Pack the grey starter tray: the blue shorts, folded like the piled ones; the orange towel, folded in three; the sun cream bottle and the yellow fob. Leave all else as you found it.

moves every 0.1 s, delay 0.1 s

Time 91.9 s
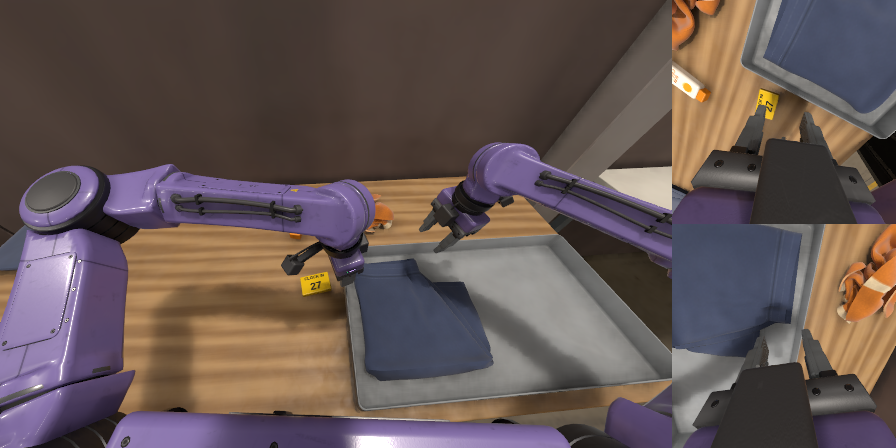C549 R554610331482598509462485591049e621561265 L500610311503599517533515407050e414556303

R494494538506508498500 L489495550504505503500e496512502
R493494541506508499500 L489494553505506503500e497514503
R493494541506508498500 L489494553505506503500
R493494542506508499497 L489494554506506503500
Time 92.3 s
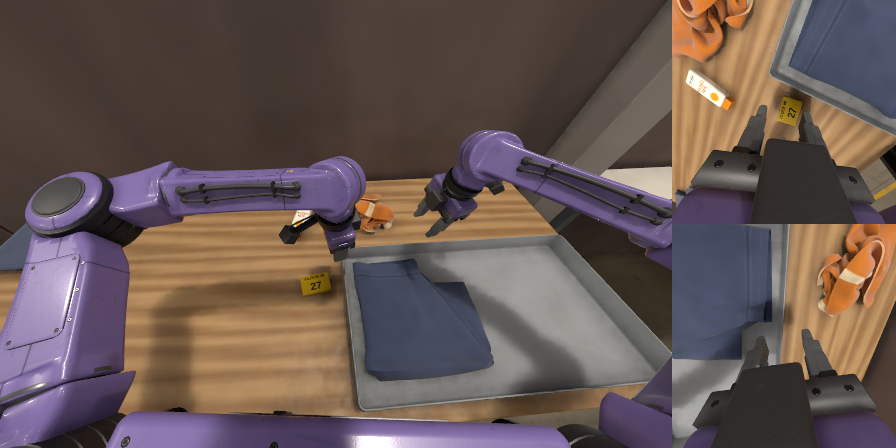C549 R552608342485598515469480593049e617558271 L497609326501598520527519406047e413559303

R493494541507508498500 L489494553506506503500e503509503
R493493541507508499500 L489494553506506503500e505510504
R493493541507508499500e480497521 L490494553506506503500e507511504
R493493541507508499500e479498521 L490494554505505503500e510510504
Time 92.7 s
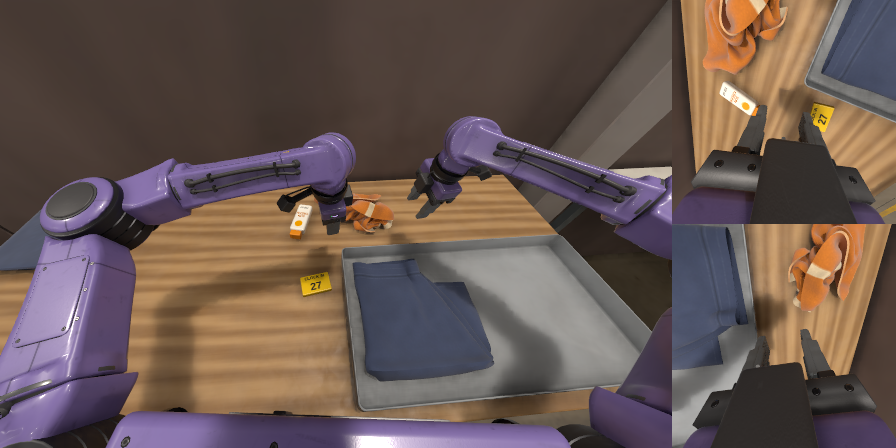C549 R550606355488597523477475594046e610556279 L493607343499597526520525405047e414562304

R493494541507509499500e477499521 L490494554505505503500e510510504
R494494541507509498500 L489494554506506502497e512509505
R494493541506508499500 L489494554506506503500e513507504
R494494540506508499500 L490494552506506503500e515507504
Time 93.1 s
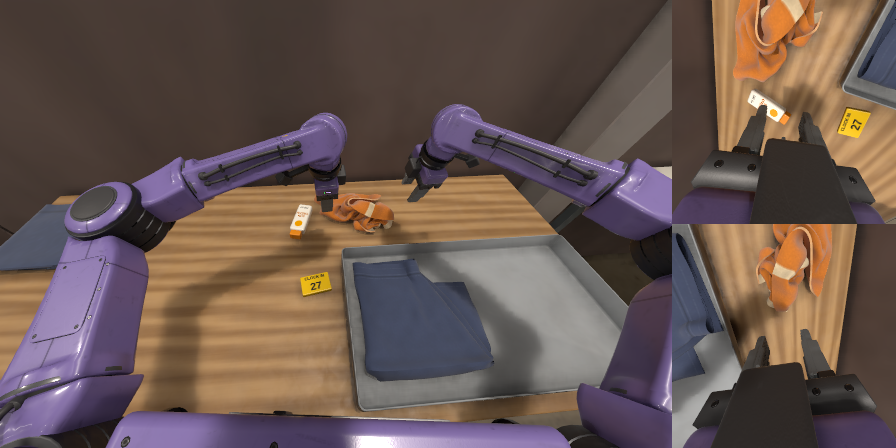C549 R548605367491595529485470594046e603555285 L490605359498595530514530406047e417565305

R494495535505507499500 L492494545505505502500e515507504
R496496528505506499500 L494496535504504502500
R498497517 L496497521503502501500
L498498510
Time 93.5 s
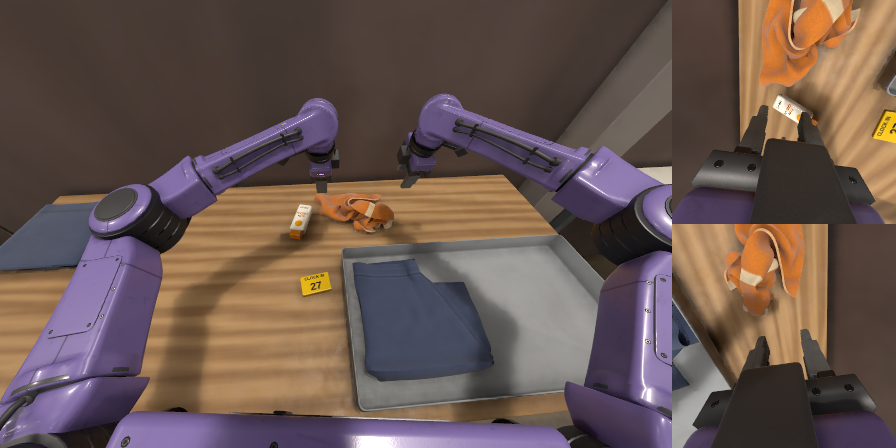C549 R546603381496593536493464593046e595555291 L487603376497594535507535407044e423567307

hold
hold
hold
hold
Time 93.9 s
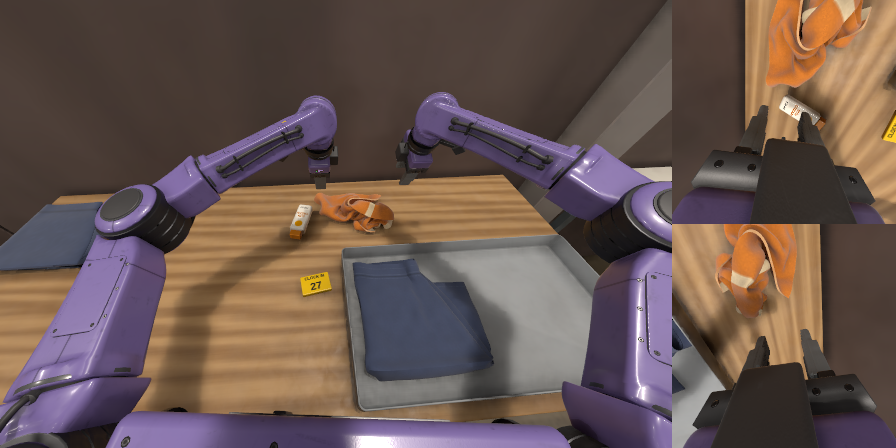C549 R546602383496593538494462592046e593555292 L486603379497593537506537407044e423567307

R494504501502500500497
R489510502504500500495
R481518504507500500500
R476524505509500500500
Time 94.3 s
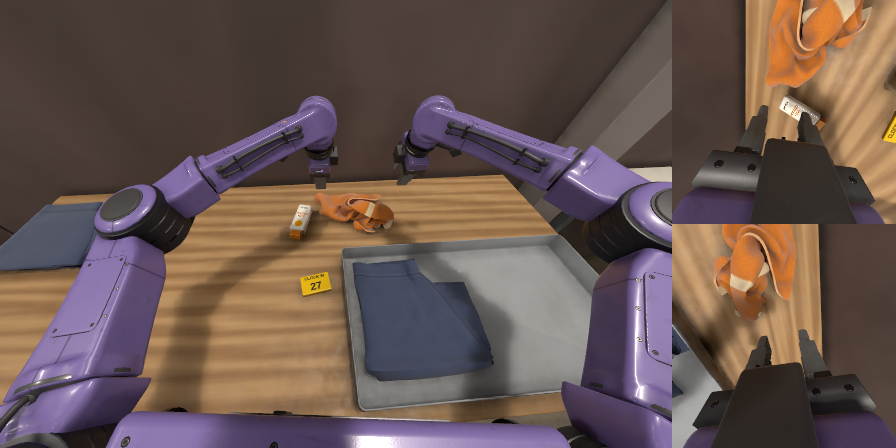C549 R544603383496592539494461592041e593555292 L486603379497593537506537407044e423567307

R473529506511500501500
R474532507512500501496e497514506
R478535507512500501500
R482537508511500501500
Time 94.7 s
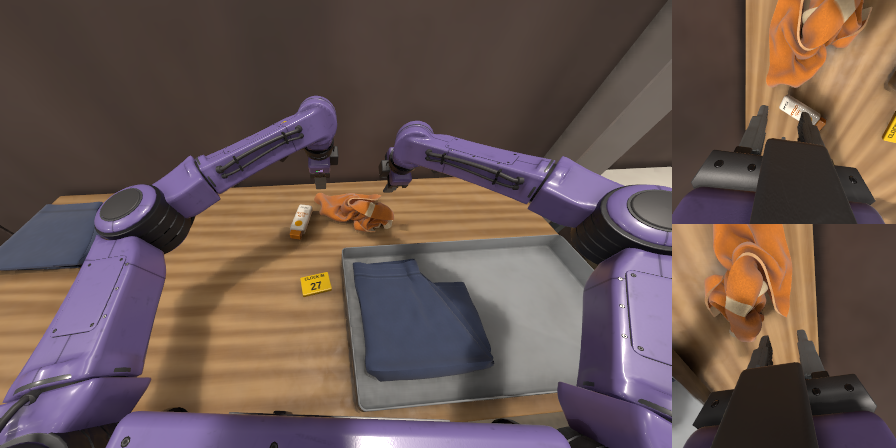C549 R536614386496586550495449586037e592557294 L486603379497593537506537407044e424567307

R488537513
R492535518
R497528520 L500500500
R500522517501500500500
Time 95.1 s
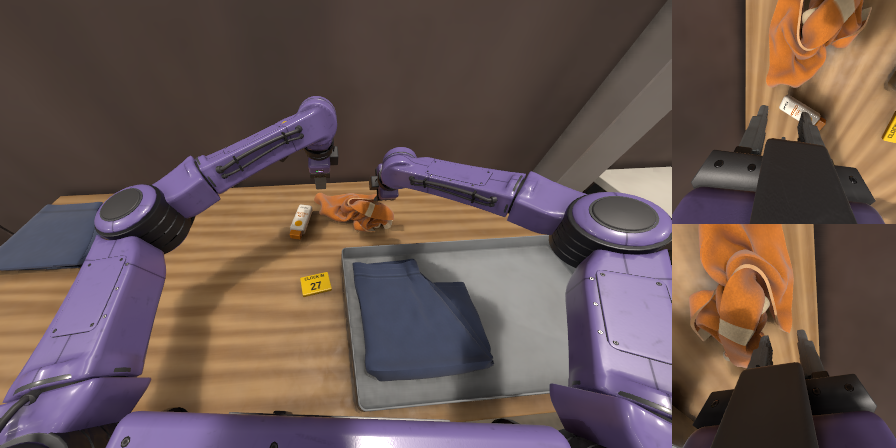C549 R531626390496582557495443582037e589563297 L486603379497593537506537407044e423567307

R502512511
hold
R501500502
hold
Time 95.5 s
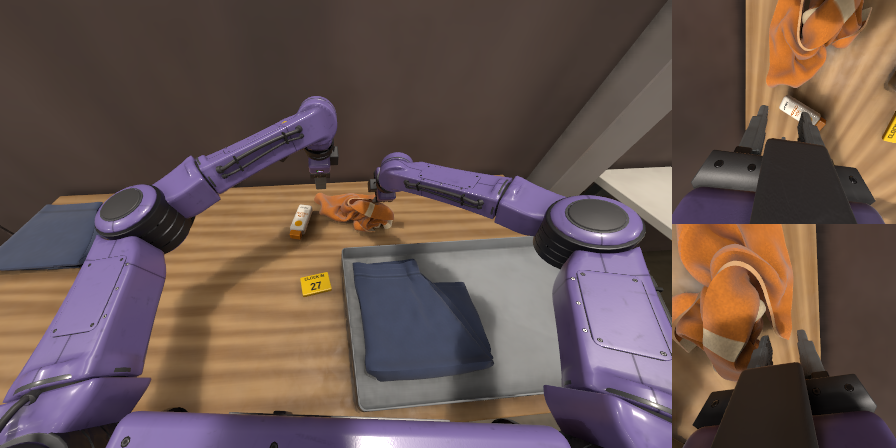C549 R532630394496582557495442582037e586566299 L486603379497593537506537407044e423567307

hold
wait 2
R500507505
R500514510e491513506
R499522516
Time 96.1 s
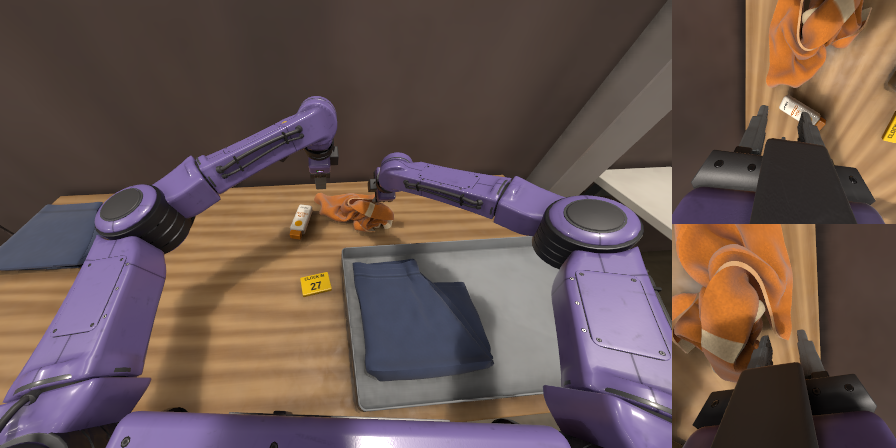C549 R532630394496582558495442581037e585566299 L486603379497593537506537407044e423567307

R499525518
R499525518
R499522515
R499516511
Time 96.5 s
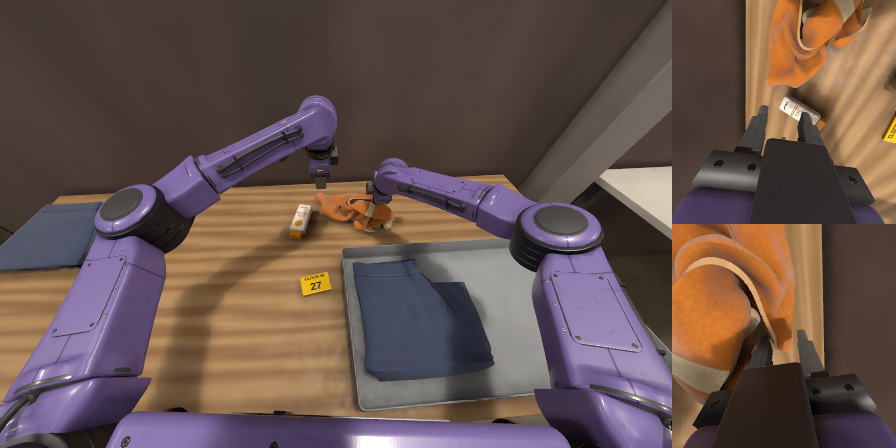C549 R531639400496582557495443582037e580572301 L486603379497593537506537407044e424567307

R500511508
R500506505
R500503502
hold
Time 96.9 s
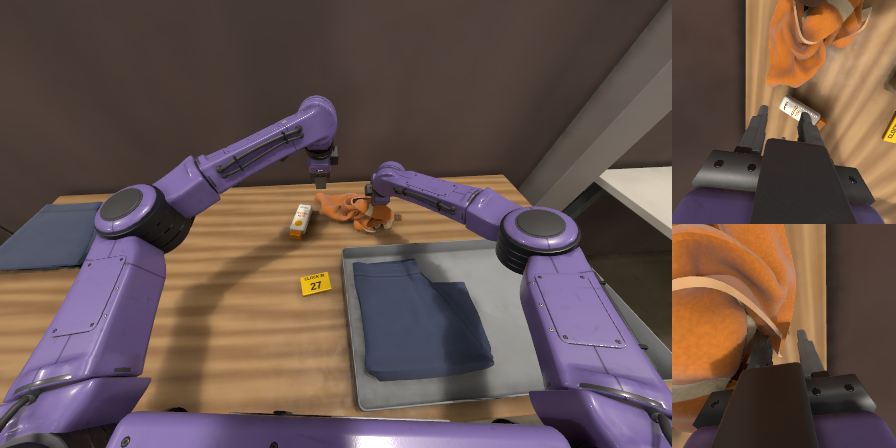C549 R531642403496582557495442582037e577575303 L486603379497593537506537407044e424567307

R500500500500500500482
hold
R500500500
hold
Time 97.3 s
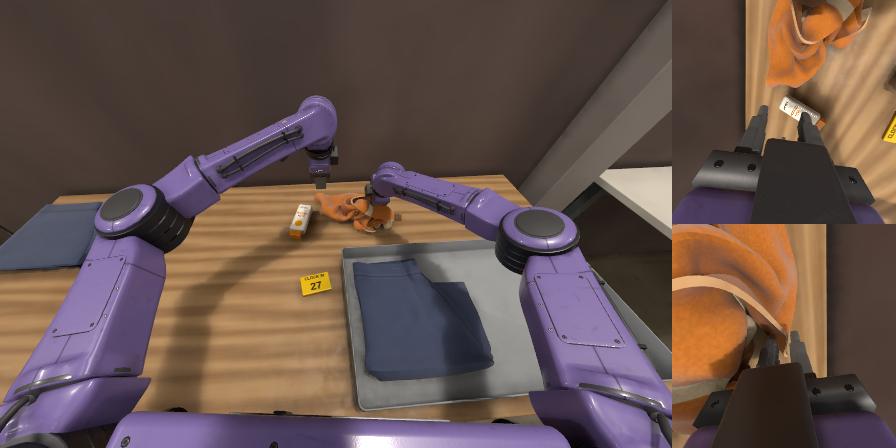C549 R531642403496582557495442582019e576575303 L486603379497593537506537407044e424567307

R500500500500500500480
R500499500
hold
hold
hold
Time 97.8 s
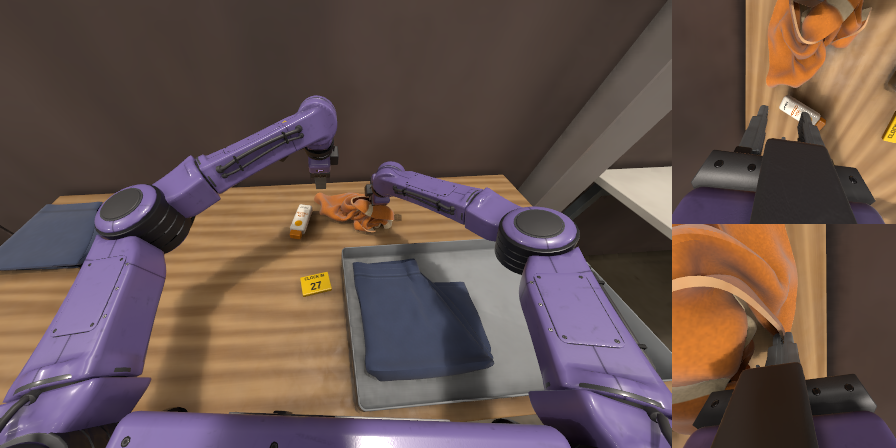C549 R531642403496582557495442582003e576575303 L486603379497593537506537407044e424567307

hold
R500491498 L495499496500501499500
R500480497 L488498491501501497500
R500463494e511482496 L480497484501502495500
R500451492e513479495 L474496479501502494500
R500443490e514475493 L473496478500503493500
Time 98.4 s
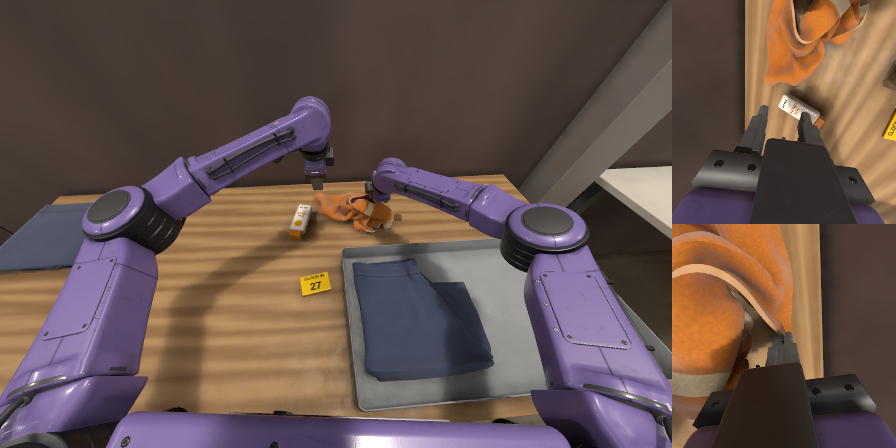C549 R531639402496582557495442582003e578572302 L484602378499593538506538408044e418568306

R501441490e512472492 L476497479499503493500
R502440490501500500500e511472492 L480498481499503493500
R502440490e510473491 L483498482499502494500
R502440489502500500500e510474490 L485498484499502494500
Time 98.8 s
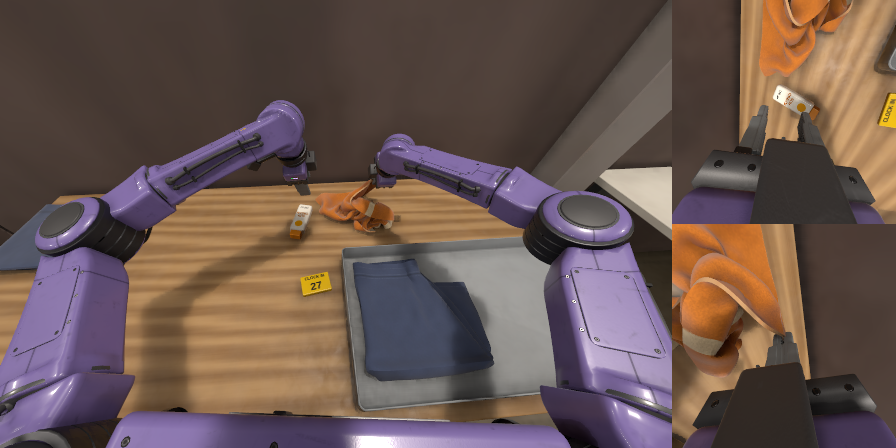C549 R531621400496581558495442581003e583564300 L476601371507592538506538408044e404569301

R502440488e508475490 L487497485498502494500
R502441488502500500500e507475489 L488498486498503494500
R502441488e505476489 L489498487499503494500
R503441488502500500500e505477489 L490499487499503494500
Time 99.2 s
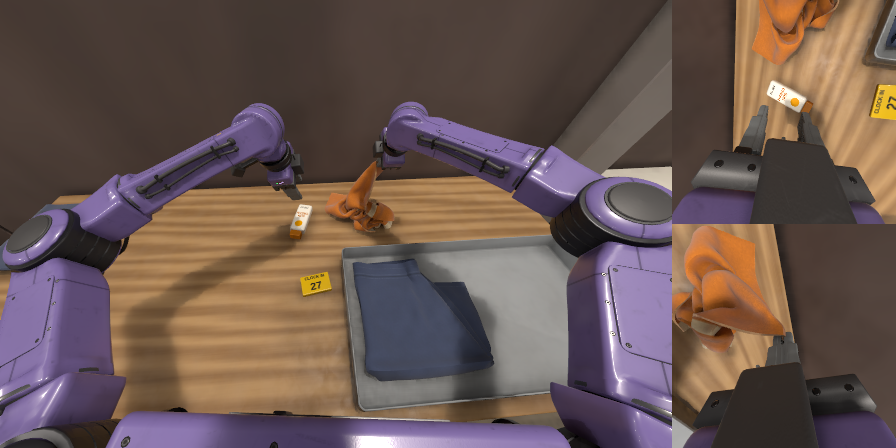C549 R532601396496580560495440580003e586555296 L471601366515592537506536407044e396571297

R502440488e502477490 L490499488499502494500
R502441488502500500500e500478490 L491499488498502493500
R501441488e497478490 L492500488497502493500
R501441488e495479491 L492500488497502493500
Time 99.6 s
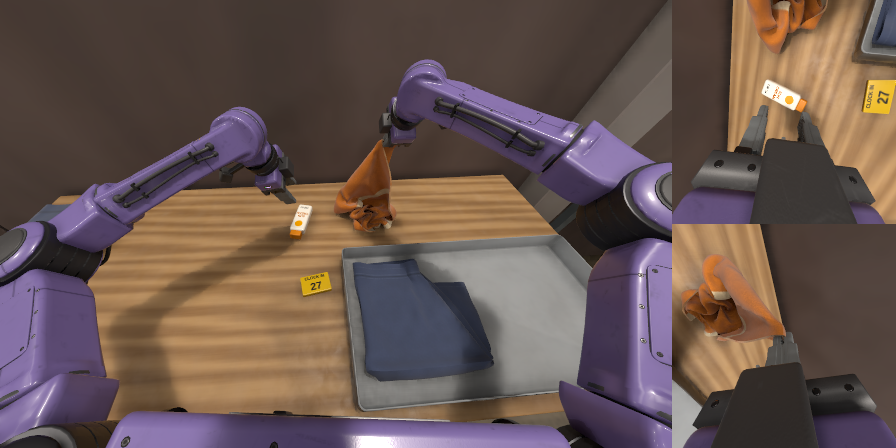C549 R533580392495579561495439579003e587548293 L467600361523591535506535406044e390573293

R501441488501500500500e493479491 L493500488497502493500
R501441487e492479491 L493500489497502493500
R501441487502500500500e490479491 L494500488497502493500
R501440488e487479492 L494499490497502493500
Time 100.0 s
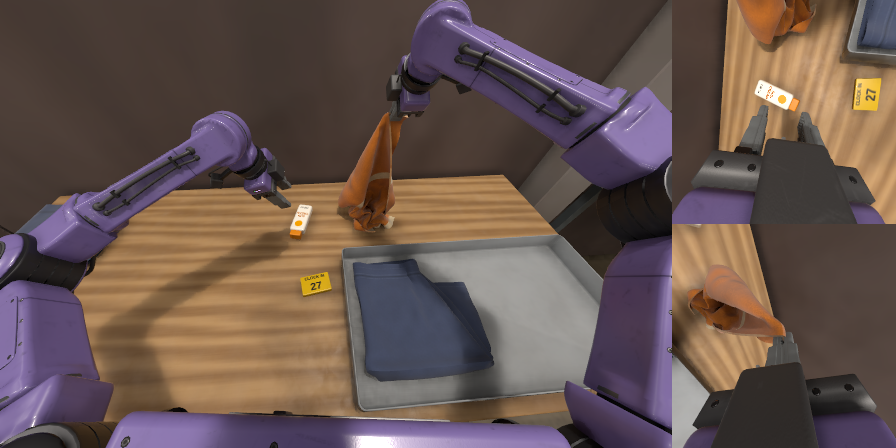C549 R533560388495578562495438578003e585541290 L465600357531590532506531405044e385575289

R501442488502500500500e485480492 L495500490497502494500
R501450490e485483494 L496501492497502495500
R500461491 L497500493498502496500
R500477495 L498500496498501497500
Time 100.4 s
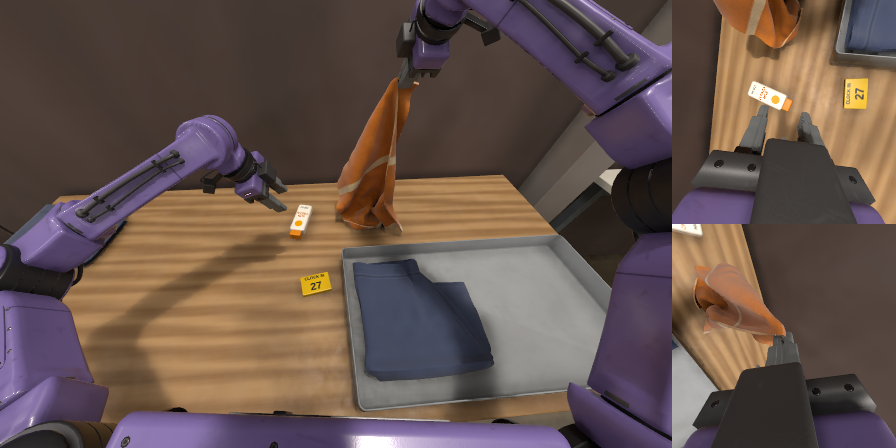C549 R534541384495577564495436577003e581534287 L463600354538588528506528404044e382576285

hold
R501497500
hold
R501499500501500500500
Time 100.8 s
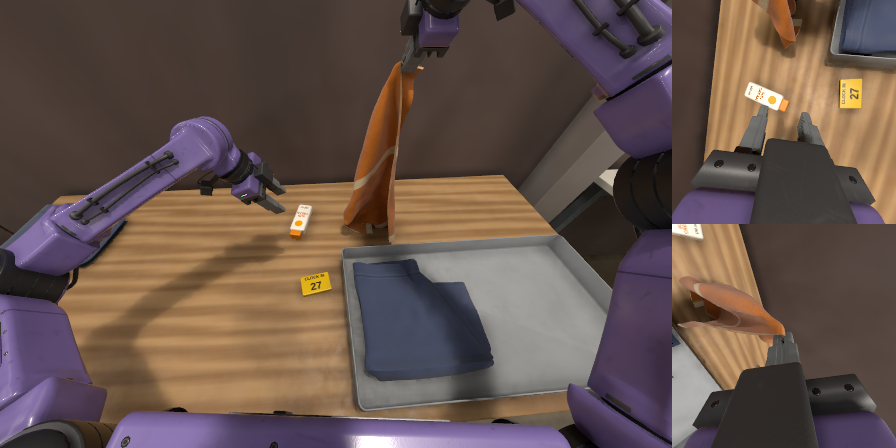C549 R533536382495577564495436577003e578532286 L462600353541587526506526404044e381577284

hold
hold
hold
R500500500
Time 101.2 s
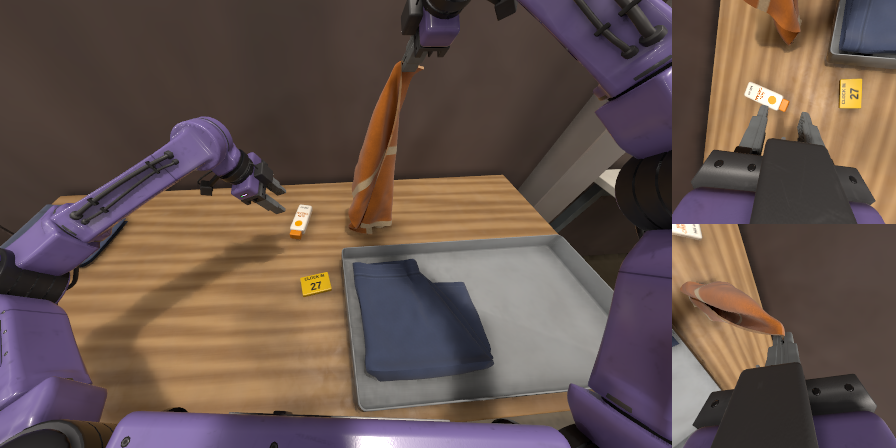C549 R534535382495576564495436576003e579532286 L462600353541587526506526404044e381577284

R500499500 L500498500
R500494500e499495501 L500494500e500496500
R500487500e499487501 L500486499e500489500
R500478499e499479500 L501478499e500481500
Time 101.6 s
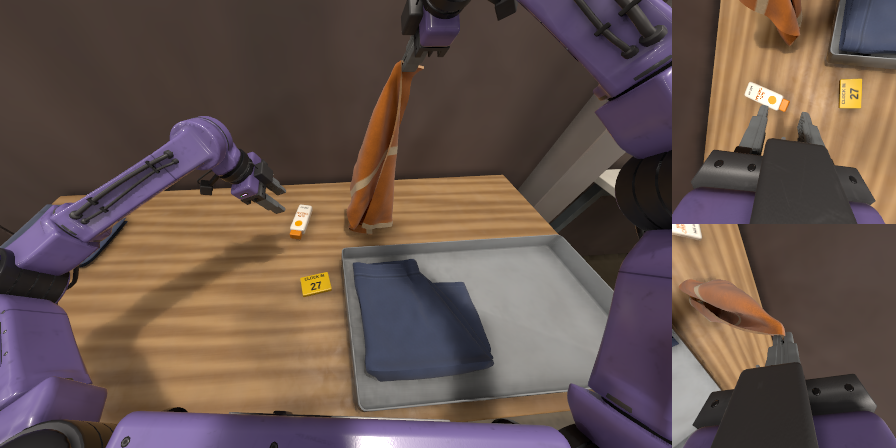C549 R534535382495576564495436576003e579532286 L462600353541588526506526404044e381577284

R500471499e497474500 L501471499e500474500
R500468499e496473500 L501469500e501472501
R500470499e497473500 L500471500e500473500
R499474500e499474500 L500474500e500475500
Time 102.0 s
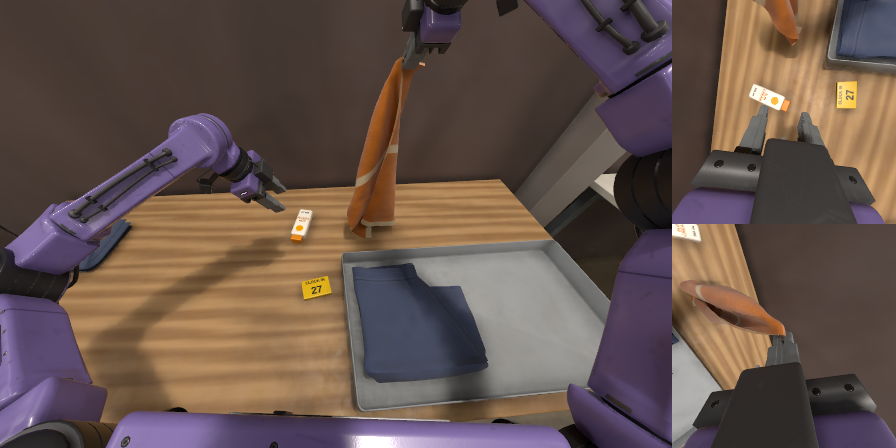C549 R534534382495577564495436576003e578532286 L463599353541587526506526404044e381576284

R499475500e500474500 L499475500e499475499
R500474500e500474501 L500474500e500475500
R500474499e501474501 L500475500e499475499
R500474499e501474501 L500474500e500474500
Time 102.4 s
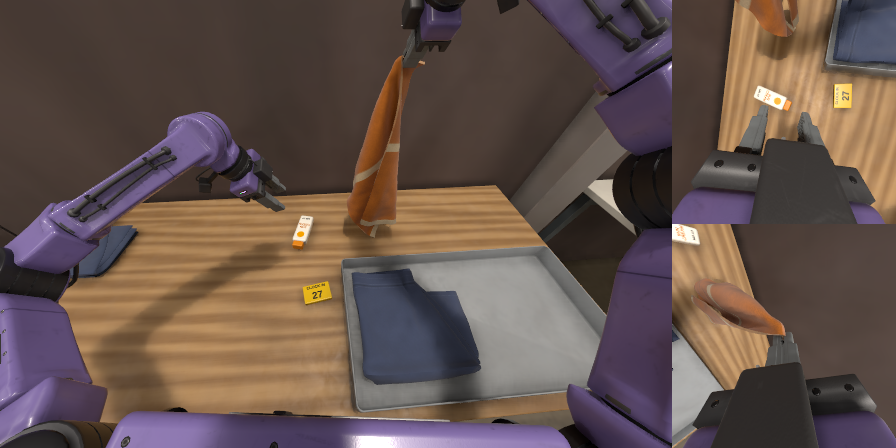C549 R533534382495577564495436576003e577530286 L463598353541587526506526404044e381575284

R500474500e500474500 L500474500e499474499
R500474500e500474500 L500474500e499474499
R500474500e499474500 L500474500e500475499
R500474499e500475500 L500475499e500475500
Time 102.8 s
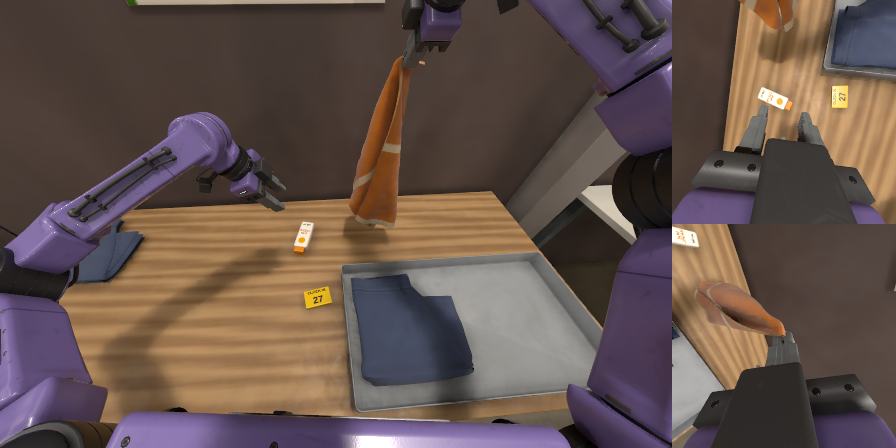C549 R534534382495577564495436576003e577532286 L463599353541587526506526404044e381576284

R500475499e500475500 L500475499e500476500
R500476500e501476501 L500476499e499476499
R500480500e504476501 L500480500e499477499
R500486500e505482501 L500487500e499483499
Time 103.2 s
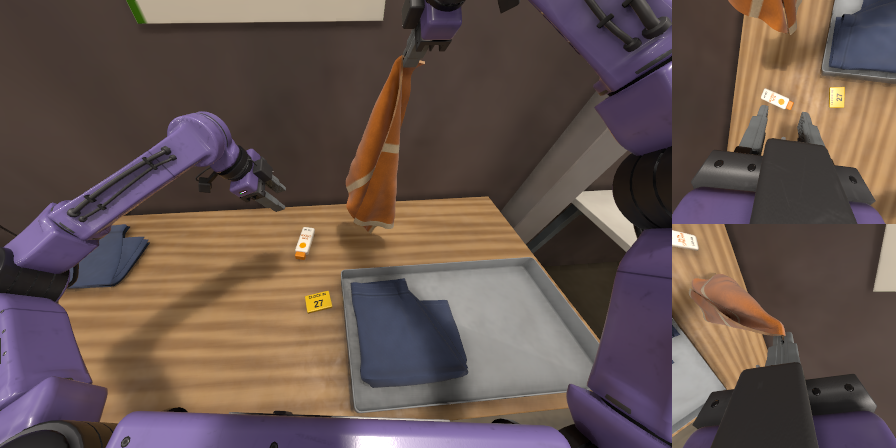C549 R533533382495576564495436576003e577532286 L463598353541587526506526404044e381576284

L500494500
hold
hold
hold
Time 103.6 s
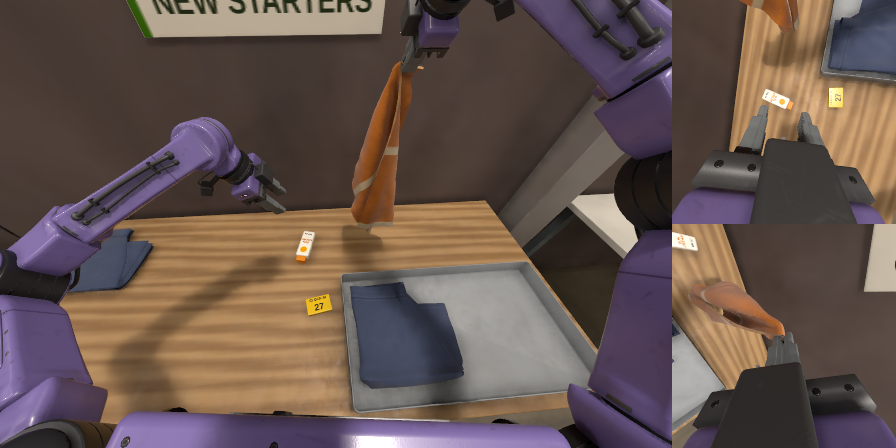C549 R533535382495576564495435576003e579532286 L462601353541588526506526404044e381577284

hold
hold
hold
hold
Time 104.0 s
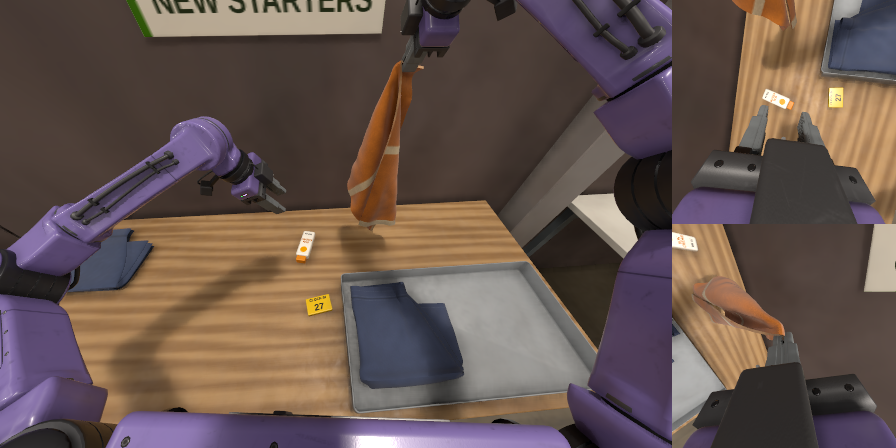C549 R533535382495576564495436576003e579532286 L462600353541588526506526404044e381577284

hold
hold
hold
hold
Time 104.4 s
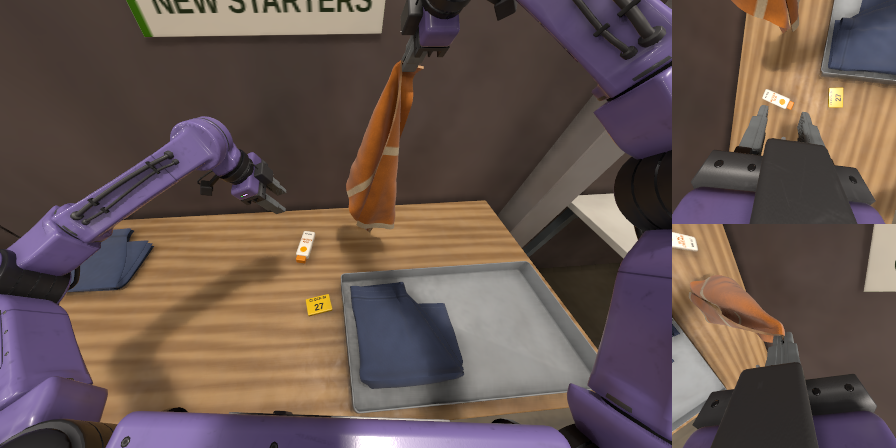C549 R533535382495576564495436576003e579532286 L462600353541587526506526404044e381577284

hold
hold
hold
hold
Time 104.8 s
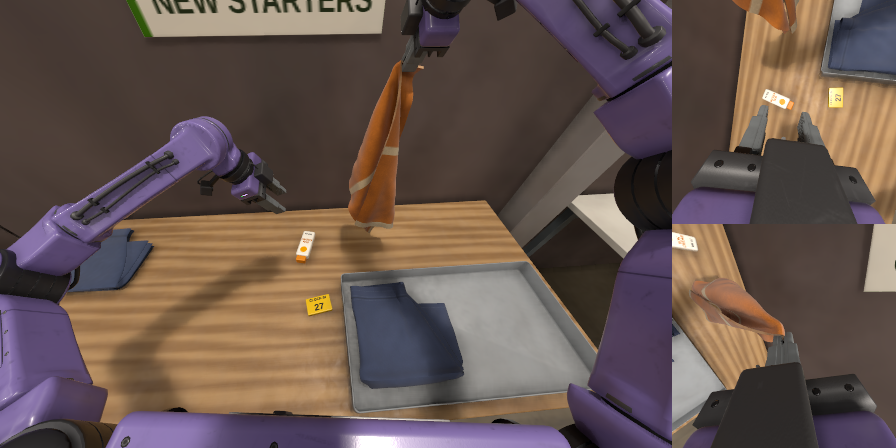C549 R533535382495576564495436576003e579532286 L462600353541587526506526404044e381577284

hold
hold
hold
hold
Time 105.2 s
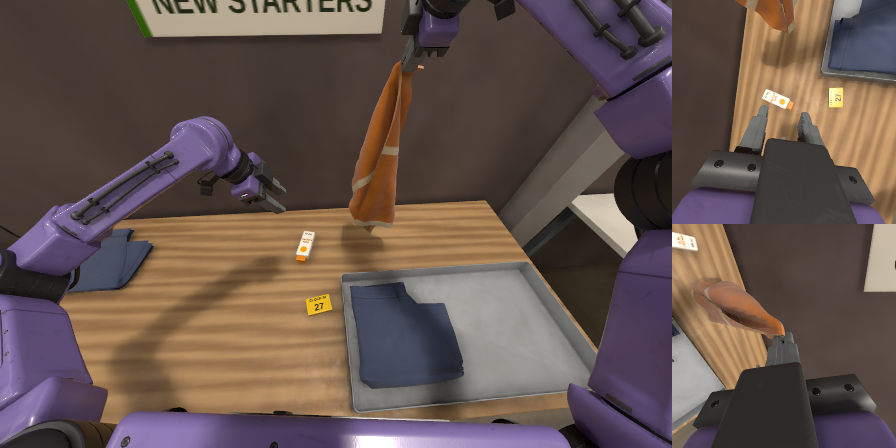C549 R533535382495576564495436576003e579532286 L463600353541587526506526404044e381577284

hold
hold
hold
hold
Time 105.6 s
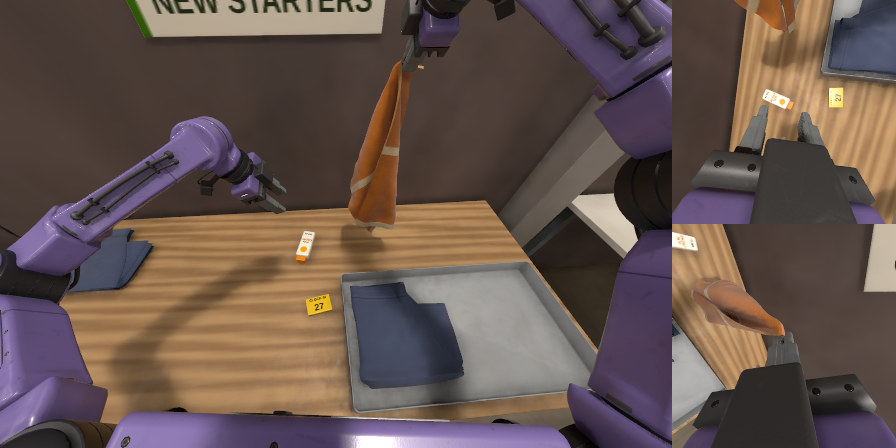C549 R533535382495576564495436576003e579532286 L462600353541587526506526404044e381577284

hold
hold
hold
hold
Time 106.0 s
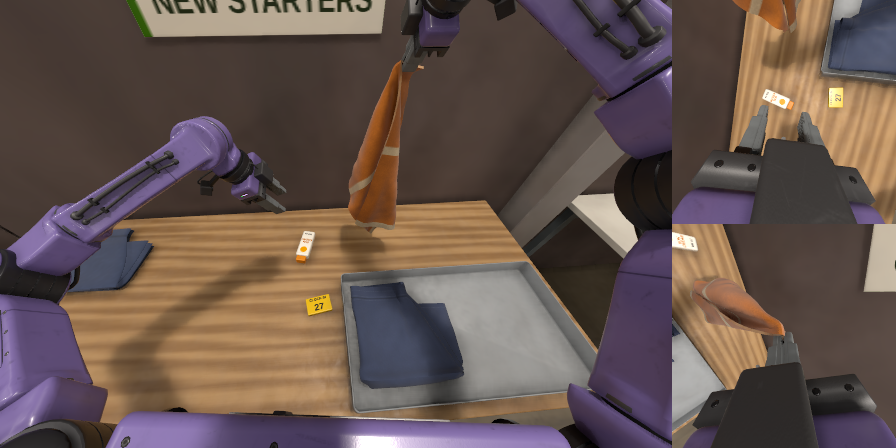C549 R533535382495576564495436576003e579532286 L462600353541587526506526404044e381577284

hold
hold
hold
hold
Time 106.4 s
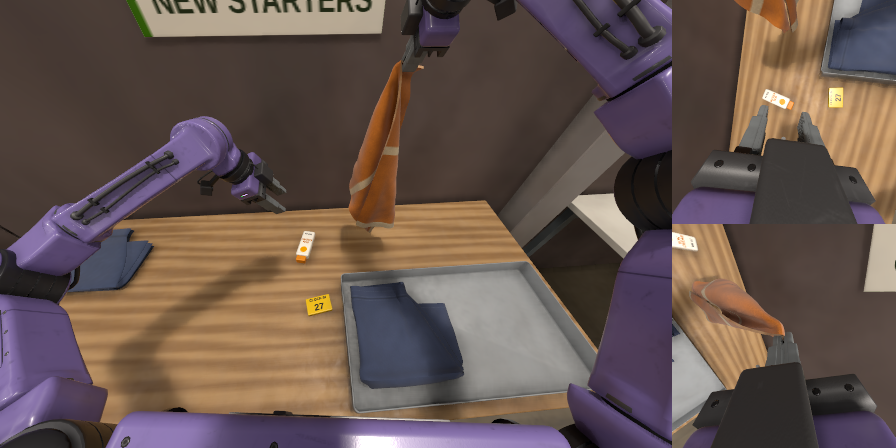C549 R533535382495576564495436576003e579532286 L462600353541587526506526404044e381577284

hold
hold
hold
hold
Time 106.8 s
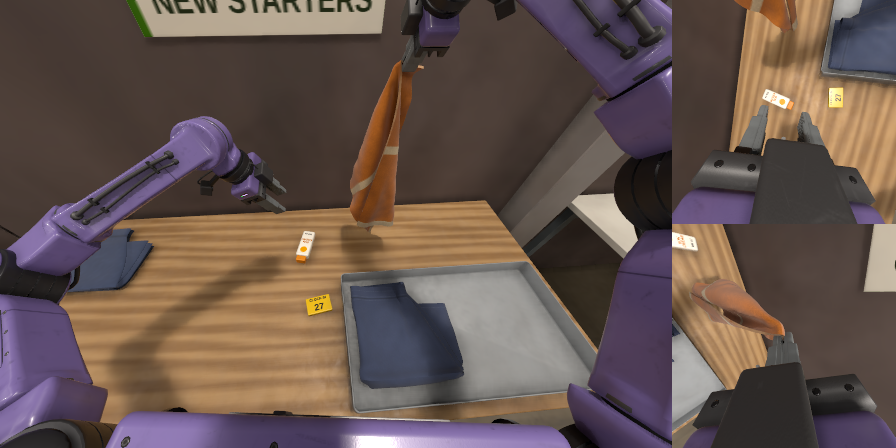C549 R533535382495576564495436576003e579532286 L462600353541587526506526404044e381577284

hold
hold
hold
hold
hold
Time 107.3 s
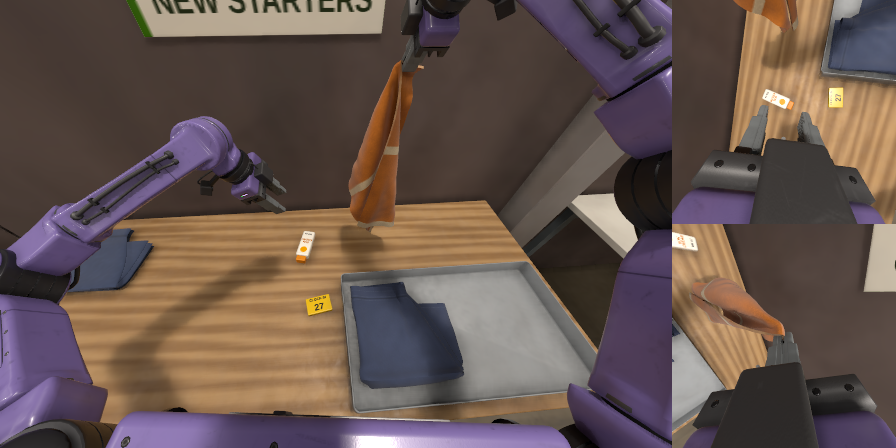C549 R533535382495576564495436576003e579532286 L462600353541587526506526404044e381577284

hold
hold
hold
hold
R500500499499503502500
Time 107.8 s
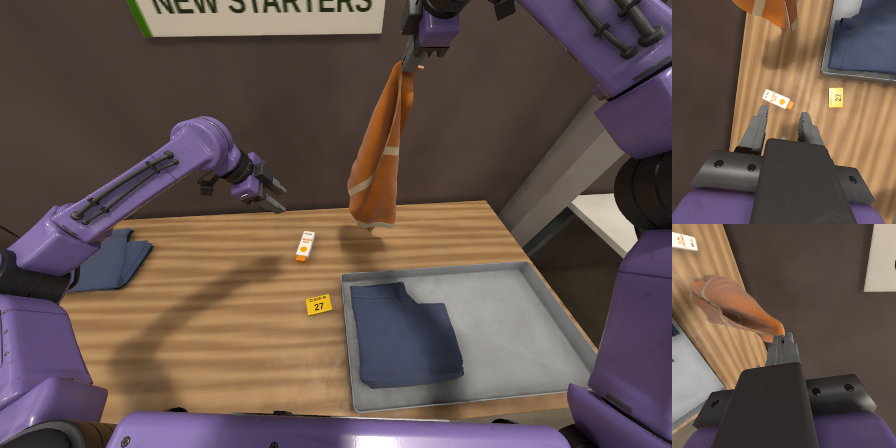C549 R533535382495576564495436576003e579532286 L462600353541587526506526404044e381577284

R500500497499507504500
R500499495497512507500
R500499493497516510500
R501499492496519512500
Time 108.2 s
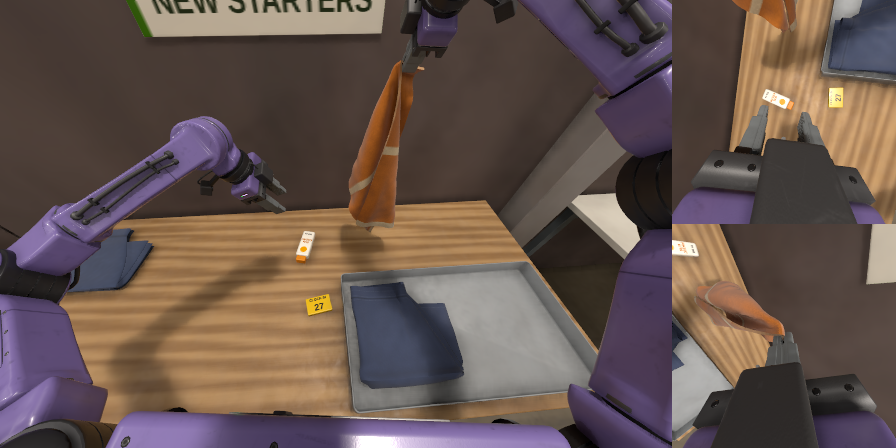C549 R533535382497577564502437577003e578532286 L462600353541588526506526404044e381577284

R501499492496520512500
R501500492495520512500
R500499492495520513500
R500499492495520513500
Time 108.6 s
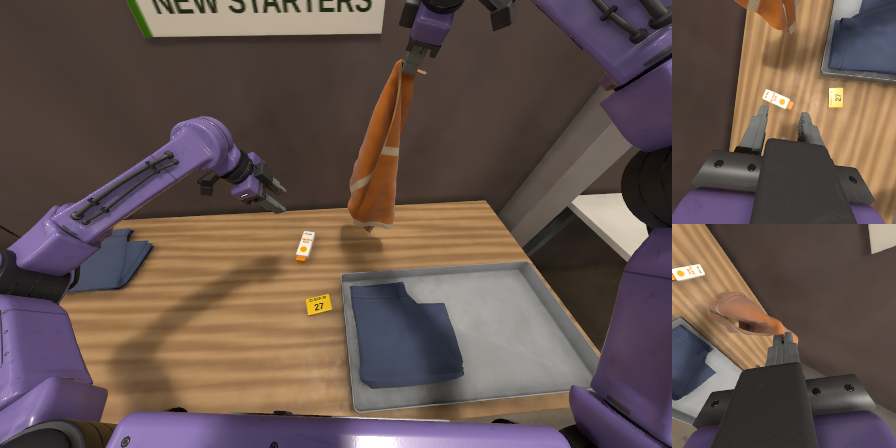C549 R534535379500580560530443576003e576529285 L462600353541587526506526404044e381577284

R500499491495520513500
R501499491495520512500e495497499
R501499491495520512500
R501500492495520513500
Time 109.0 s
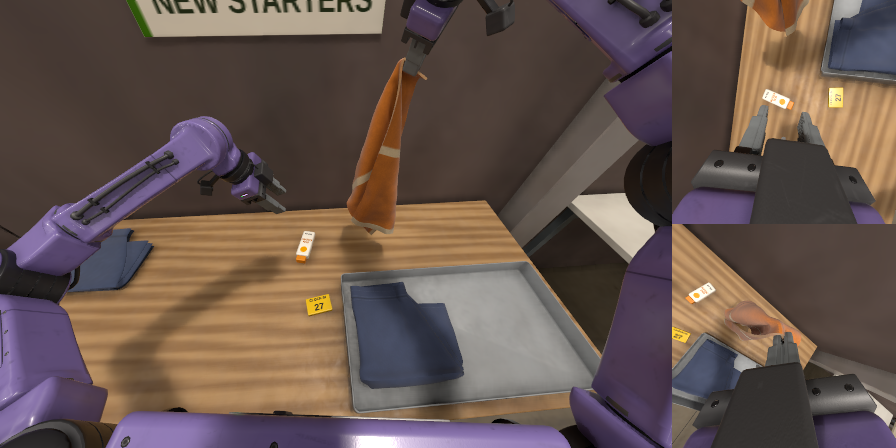C549 R534535376501583555555453569003e574528283 L463600353541587526506526404044e381577284

R501500492496521513500
R501500492496521513500
R500500491495520512500
R500499491494520511500
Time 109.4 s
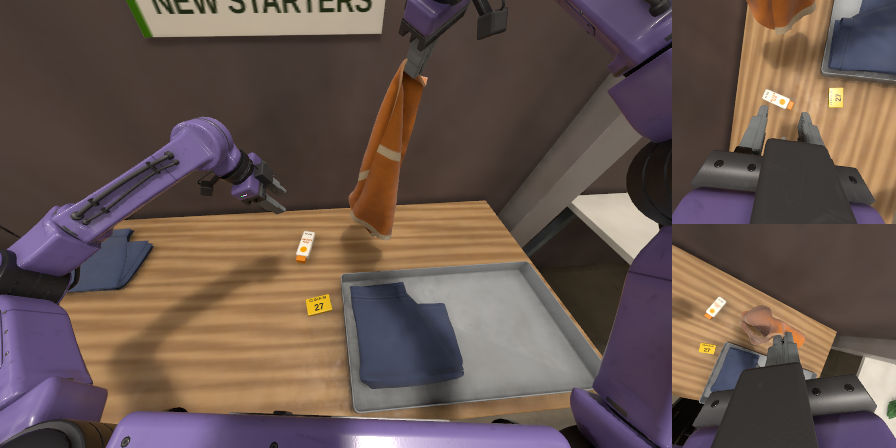C549 R534535374501586551576466556003e573526283 L462601353541588526506526404044e381577284

R500500491493520511500
R501500491492520510500
R501500491491520510500
R501500491490520510500
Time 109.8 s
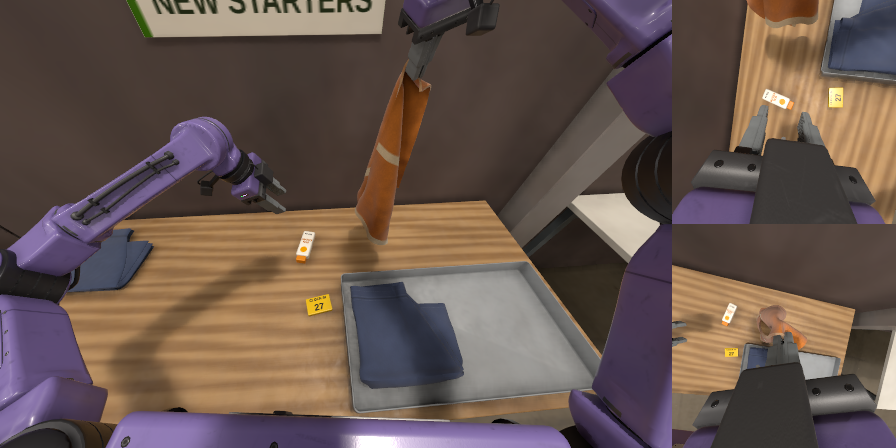C549 R534536371501590543590480539003e570525282 L463601353541587526506526404044e381577284

R501499490490520510500
R501500490490520510500
R501500490491520509500
R501500490491520510500
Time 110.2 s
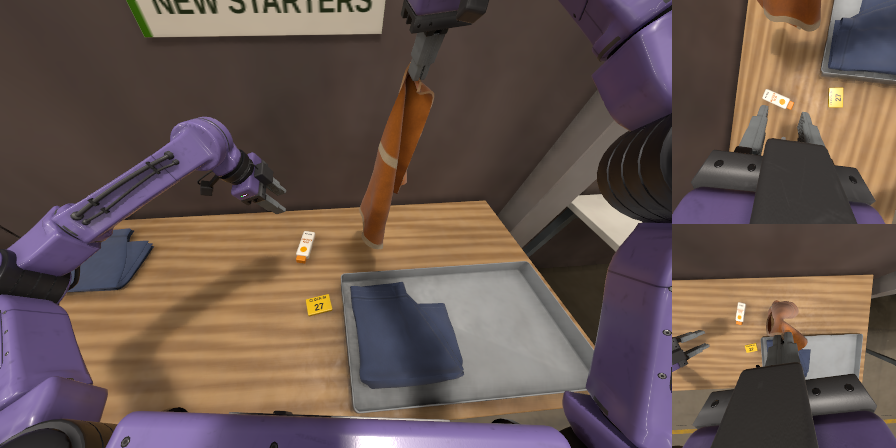C549 R535535368499594533598494519003e565525283 L463601353541587526506526404044e381577284

R501500490491519510500
R501499491490519510500
R501500491490519510500
R500500491490520509500
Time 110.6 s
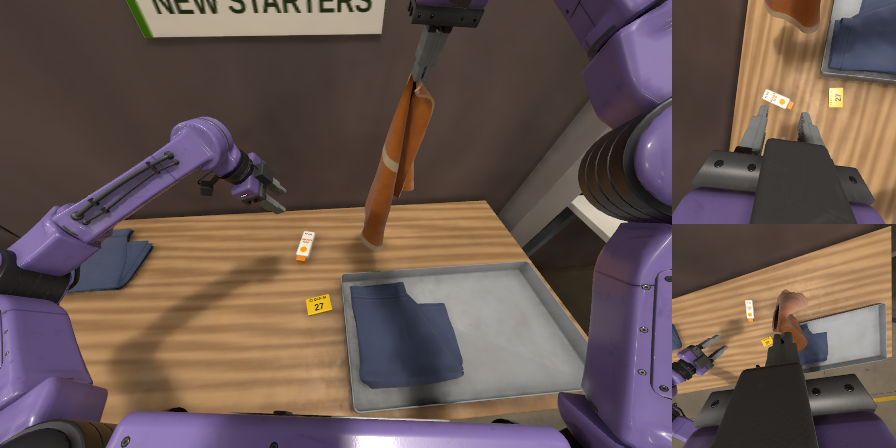C549 R535535365495597523600506497003e562526284 L462600353541588526506526404044e381577284

R500500491490520509500
R500500490490520509500
R501500490491520510500
R501500490491520510500
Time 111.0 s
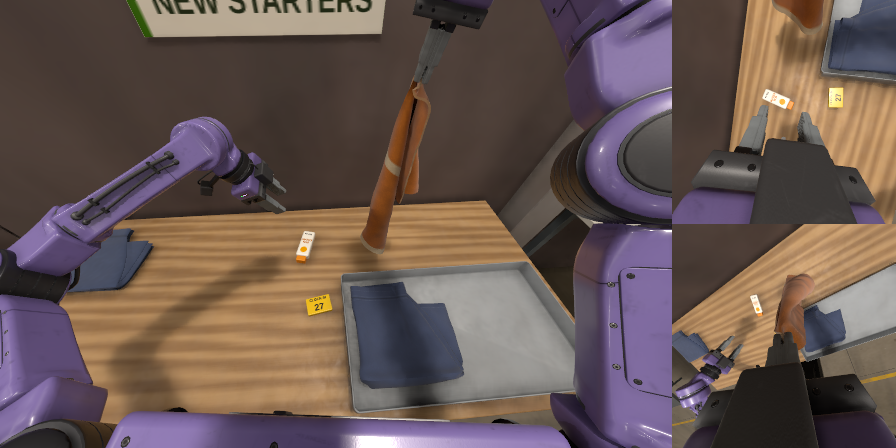C549 R535535362489598514595515473003e558528286 L463601353541587526506526404044e381577284

R501499491491520511500
R500499491491520512500
R500499491492520512500e523497496
R500500491492520512500
